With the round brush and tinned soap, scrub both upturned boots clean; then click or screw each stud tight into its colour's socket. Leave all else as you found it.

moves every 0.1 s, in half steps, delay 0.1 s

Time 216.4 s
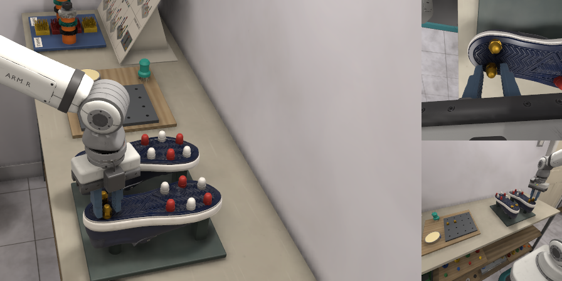C537 R472683436500600500580500560025e384598439

hold
hold
R500498500498500499474
hold
R500500500500500500500
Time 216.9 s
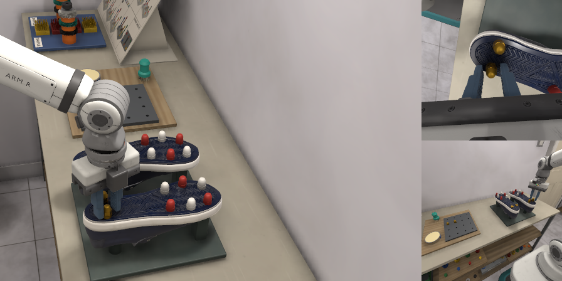C537 R472683436500600500575500566025e384598439

hold
hold
hold
R502500501500518500500
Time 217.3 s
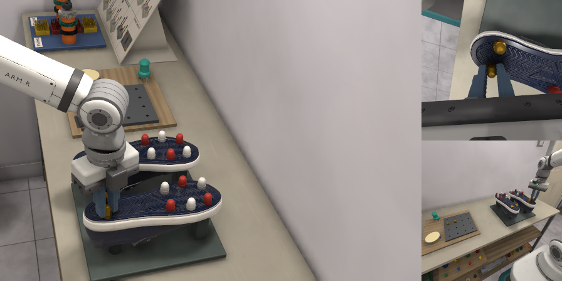C537 R472683436500600500575500566014e384598439

R502500501500560500500
R502500501501596498500
R502500501501614498500
R502500501501618498500
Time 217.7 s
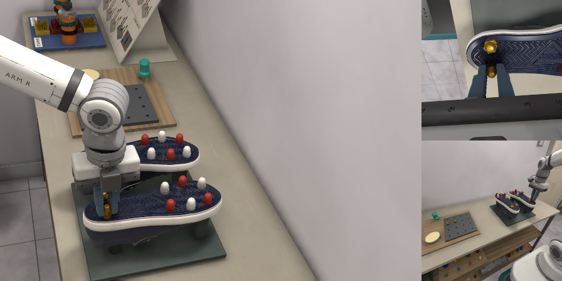C537 R472683436500600500596500527014e384598439

R500500500501618498500
R500500500501618498500
R500500500501616498500
R500500500500616500500
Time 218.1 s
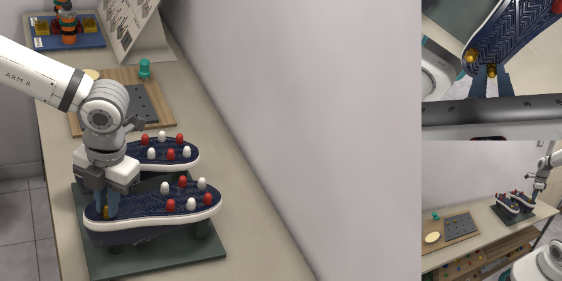C537 R472683436500600500585500448014e384598439

R500500500500618500500
R500500500501618498500
R500500500501618498500
R500500500500616500500
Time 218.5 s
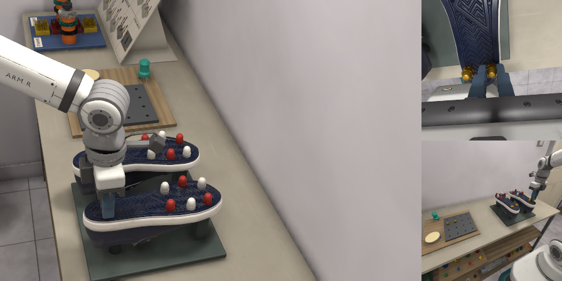C537 R472683436500600500520500402014e384598439

R500500500500616500500
R499500502501618498500
R499500502501618498500
R499500502500618500500
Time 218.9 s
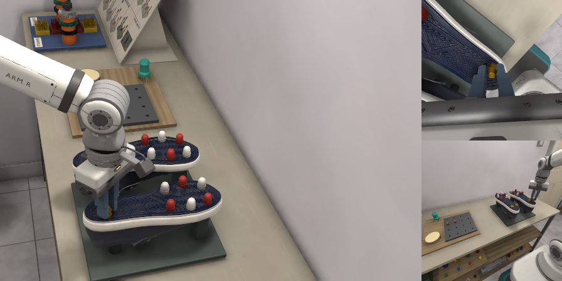C537 R472683435500600500442500418014e384598439

R499500502500616500500
R499500502501606498500
R501500503500580500500
R501500503500556500500
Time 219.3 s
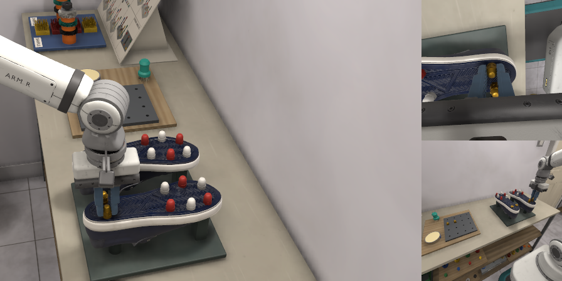C537 R472683435500600500402500481014e384598439

R501500503501540498500
R501500503501536498500
R501500503500532500500
R501500503500532500500
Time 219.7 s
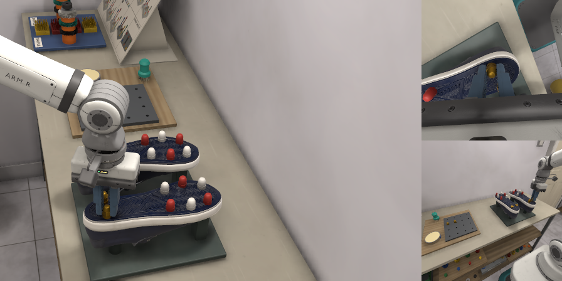C537 R472683435500600500400500510014e384598439

R501500503501532498500
R500500500500496500500
hold
hold
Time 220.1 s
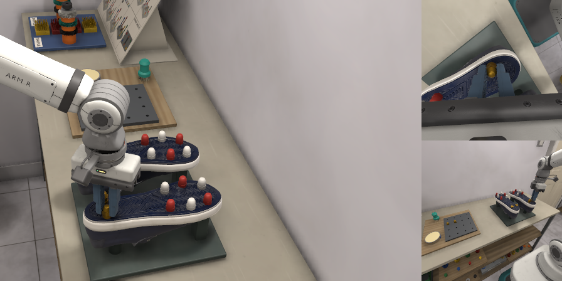C537 R472683436499600500401499516014e384598439

hold
hold
R500500500500500500513
hold
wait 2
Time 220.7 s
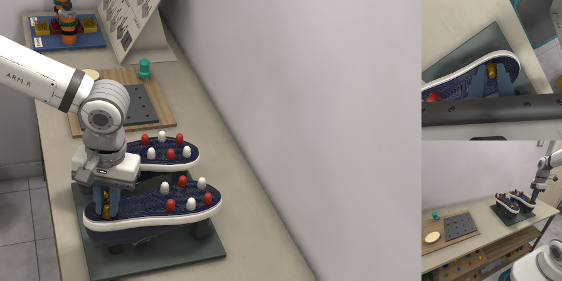C537 R472683436499600500401499515019e384598439

R500496500
R500480500
R500462504500496500500
R498454532500484500500
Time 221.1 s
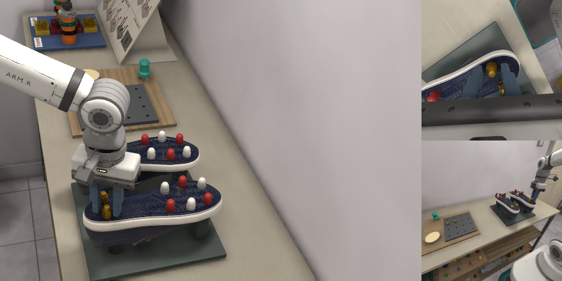C537 R472682436499600500401499515027e384598439

R494458566500468500500
R492474594500460500500
R490492606500458500500
R491502614500458500500
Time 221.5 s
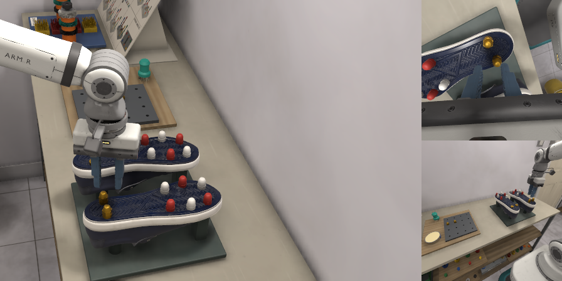C537 R471674447500600499400500497027e381598439

R489504617502458501500
R489502617502458501500
R490502615502458501500
R490504615502458501500
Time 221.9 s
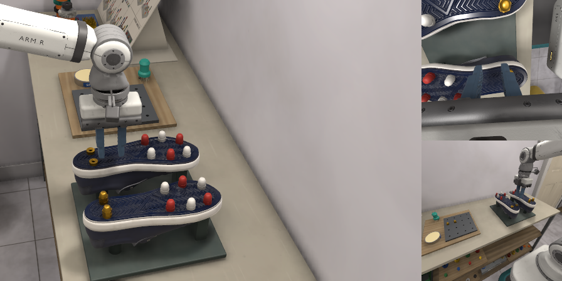C537 R469674470500600499405499468027e384598440

R490506615502458501500
R490508615502458501500
R490514615502458501500
R491524614502458501500
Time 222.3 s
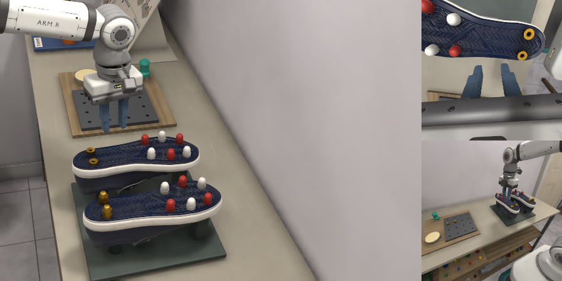C537 R467675493500600499419499442027e391598444

R491532614502458501500
R490538611503458499500
R491540609503458499500
R492542607500458500500
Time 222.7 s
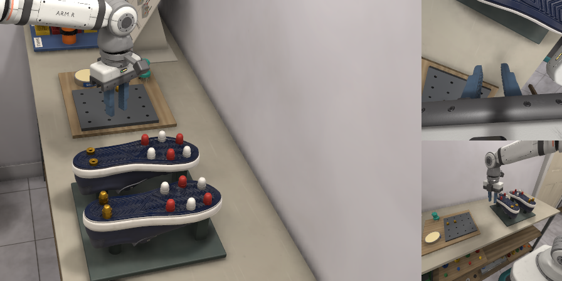C537 R465681515500600499439499421027e399600454

R492542607500458500500
R491542609502458501500
R489540608502458501500
R489540608502458501500
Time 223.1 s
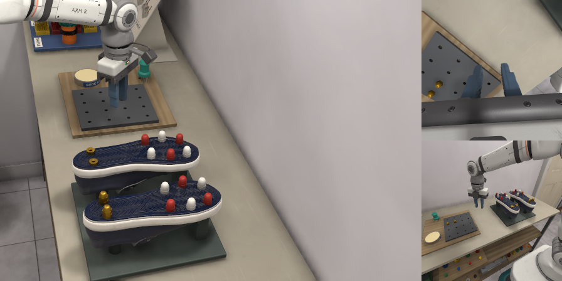C537 R463689537500600499465499406027e407605468

R490540606500458500500
R490540606503458499500
R490540606503460499500
R492538598502460501500
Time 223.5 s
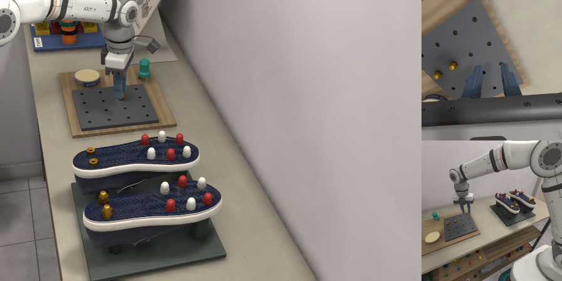C537 R461697559500600499494499400027e413613484

R493536586500458500500
R495532560500458500500
R497524534503462499500
R498512513503476499500
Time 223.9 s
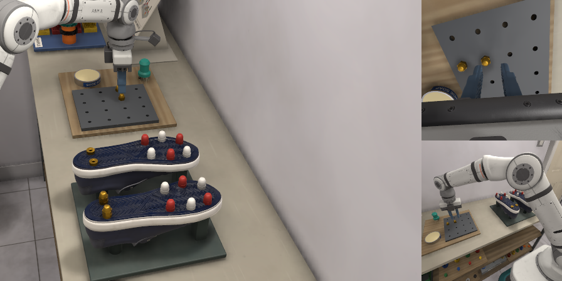C537 R460704576500600499523499403027e416623498

hold
R500500500500498500500
hold
hold
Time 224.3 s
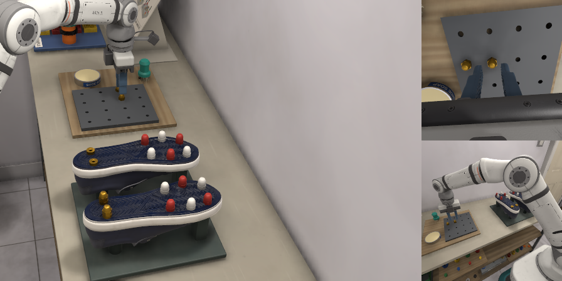C537 R460706578500600500533500406027e416624499

R500520500
R501538498
R503540499
R501524498
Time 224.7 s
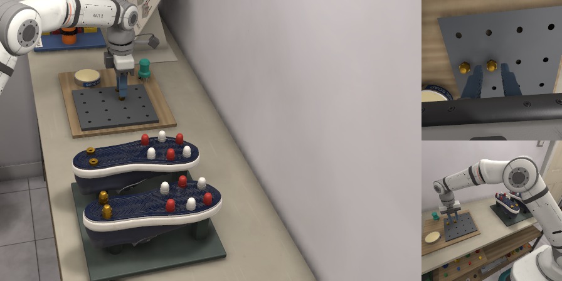C537 R460710578500600500533500406027e417625500

R500512500
hold
hold
hold
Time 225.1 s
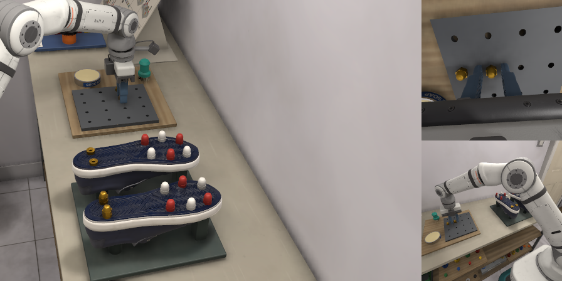C537 R460713578500600500533500406027e417626500

R500498500500500500472
hold
hold
hold
hold
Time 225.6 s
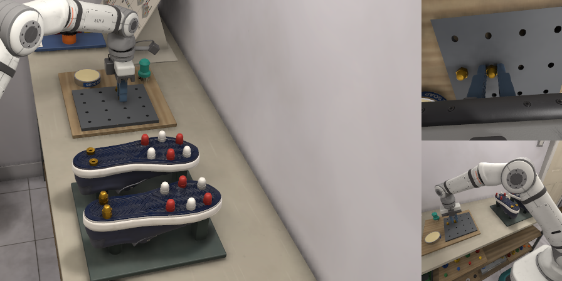C537 R460713578500600500533500406015e417626500

hold
R500492500
R500480500
R498462490500492500500
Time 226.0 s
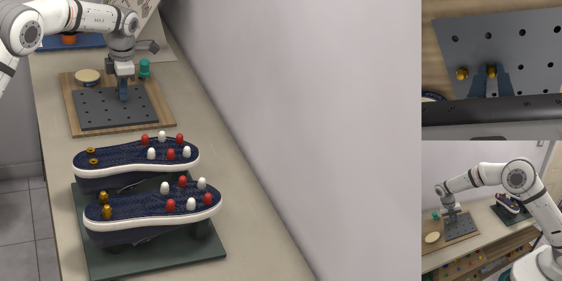C537 R460712578500600500533500406014e417626500

R498448472500476500500
R499444448500466500500
R498452428500462500500
R498460414497460501500
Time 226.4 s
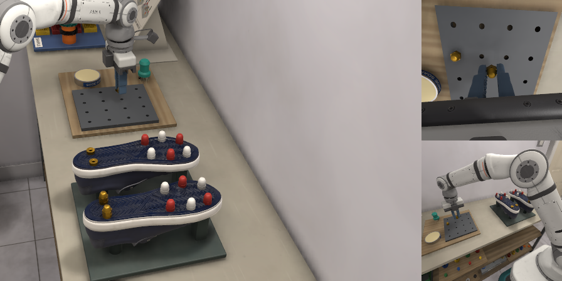C537 R460702571500600501549500413014e415621495

R497462411497460501500
R497464411498460499500
R495464411500460500500
R498464410500460500500
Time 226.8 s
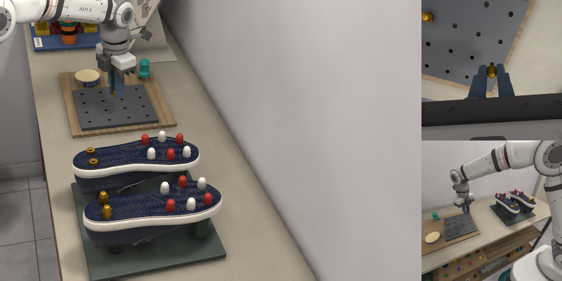C537 R459695553500600500571500430014e410611481

R498464410497460501500
R497464411498460499500
R497462411498462499500
R497462411500462500500
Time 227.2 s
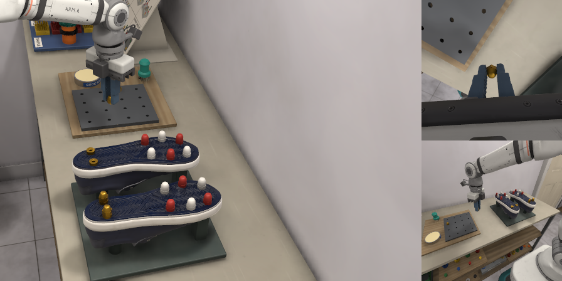C537 R458688535500600500588500452014e404604466

R497464411497460501500
R498464410497460501500
R498464410498460499500
R498464410500460500500
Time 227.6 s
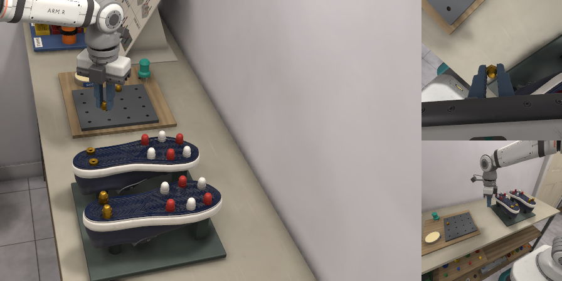C537 R458681517500600500598500478014e397600453

R497466411500460500500
R498472410497460501500
R497478407497460501500
R498486410498462499500
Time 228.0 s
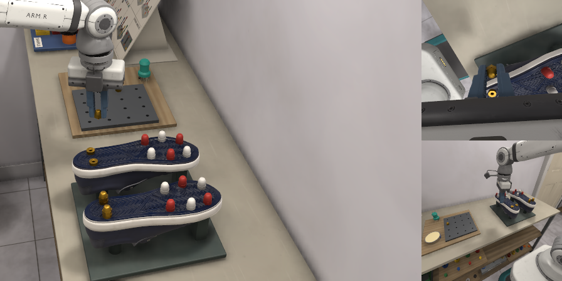C537 R457674498500600500600500506014e387598443

R497494416498462499500
R497502434498460499500
R499510457500460500500
R500512478500468500500
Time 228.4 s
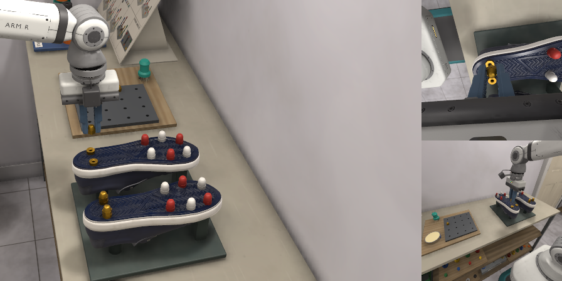C537 R456674483500600500594500533014e379598437

hold
hold
hold
hold
R500516500
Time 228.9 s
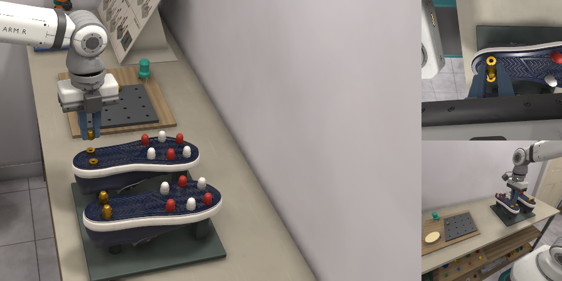C537 R456675481500600500590500543014e378598436

R499532502
R499536502
R500528500
R498520499
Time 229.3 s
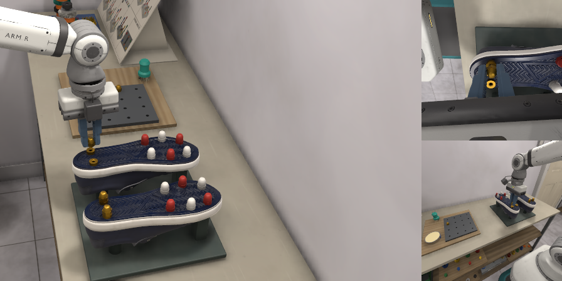C537 R456681481500600500590500543014e379598437

R500514500500506500500
R502506501500544500500
R502506501500584500500
R502506501500610500500
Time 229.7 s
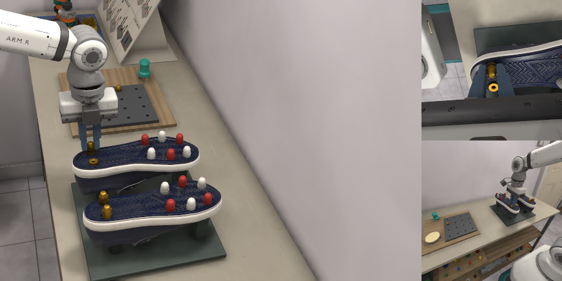C537 R456682481500600500597500525014e379598437

R502506501500614500500
R502506501500616500500
R502506501500616500500
R502506501500616500500
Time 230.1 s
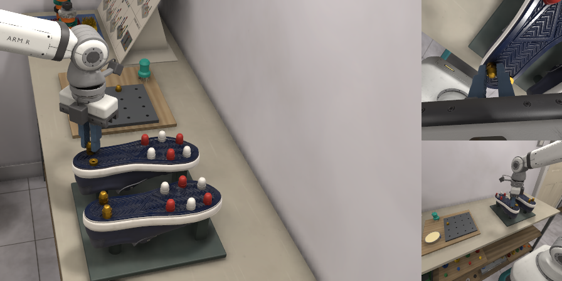C537 R456682481500600500586500449014e379598437

R500506500501616498500
R500506500501616498500
R500506500500616500500
R500506500502616501500
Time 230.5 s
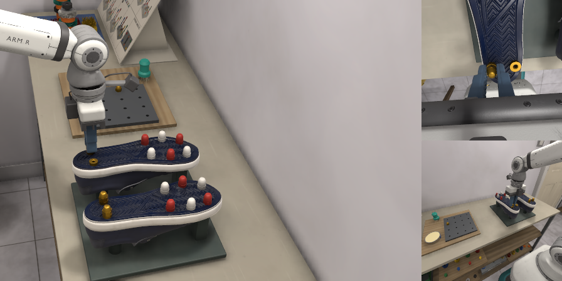C537 R457683481500600500524500403014e379598437

R500506500502616501500
R500506500501616498500
R500506500500616500500
R500506500500616500500
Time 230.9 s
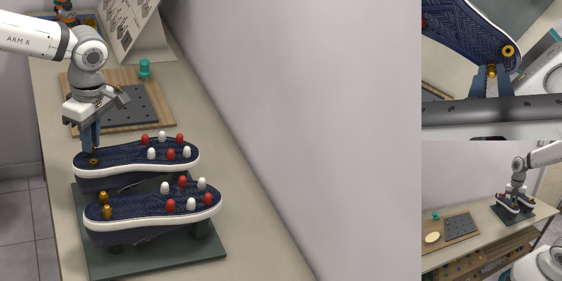C537 R456683481500600500447500415014e379598437

R500506500502612501500
R500506500501586498500
R499506502501558498500
R500504500500542500500
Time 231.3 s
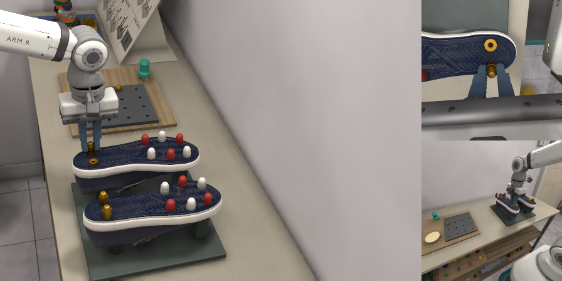C537 R456683481500600500406500467014e379598437

R500504500500540500500
R500504500500540500500
R500504500500544500500
R499504502500568500500
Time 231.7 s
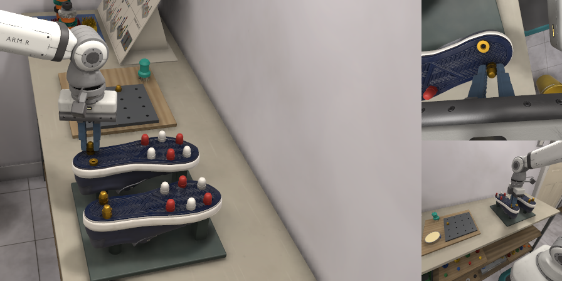C537 R456683481500600500400500494014e379598437

R499504502501596498500
R499506502503612499500
R501506503503608499500
R501504503500572500500
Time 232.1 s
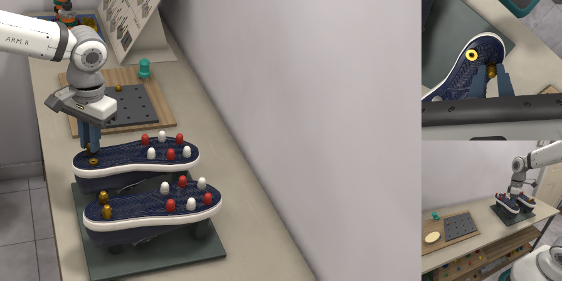C537 R456683481500600500417500556014e379598437

hold
hold
hold
R502502501500500500511
R502500501500494500500
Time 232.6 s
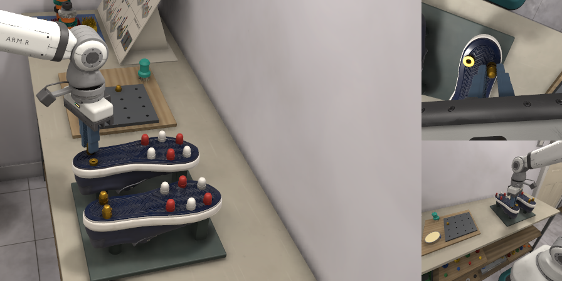C537 R456683481500600500431500572014e379598437

R502500501500456500500
R500498500500414500500
R500498500500390500500
R500500500500386500500
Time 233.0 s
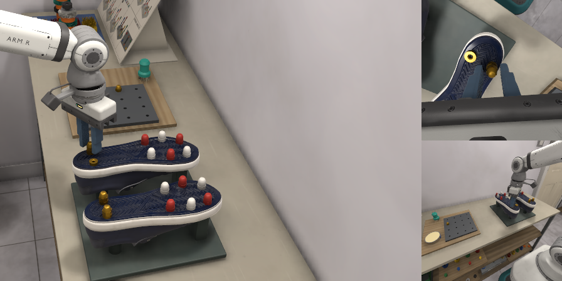C537 R456683481500600500413500549025e379598437

R500500500500384500500
R500500500499384502500
R500500500499384502500
R500500500500386500500
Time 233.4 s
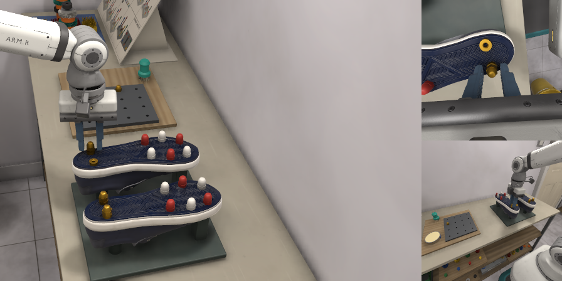C537 R456683481500600500404500472025e379598437

R500500500500386500500
R500500500500384500500
R500500500500384500500
R500500500500384500500
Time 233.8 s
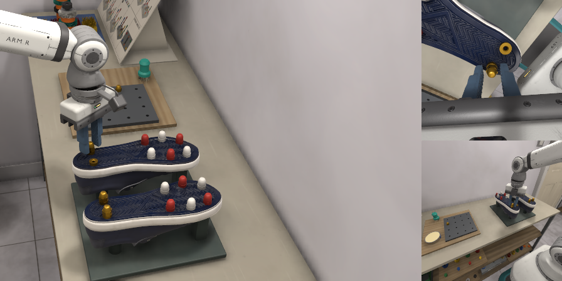C537 R456683481500600500454500411025e379598437

R500498500498384499500
R500500500497384501500
R500500500499386502500
R500500500500386500500
